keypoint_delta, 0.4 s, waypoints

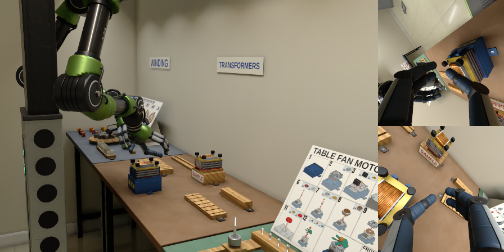R -98 348 1392, 70 66 27, 70 -58 -40, 17, tips 0 -18 145, 12 17 147, -12 17 147. L -239 346 1457, 26 63 -73, 33 66 68, 17, tips 0 18 145, 12 -17 146, -12 -16 146. Base. Camera 1340, 0 17 98, 100 -2 0

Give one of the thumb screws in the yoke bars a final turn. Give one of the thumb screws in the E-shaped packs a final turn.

R491515444463466582438454633t500500500i500500500m500500500 L469511494582480545638456568t500500500i500500500m500500500 B500500500
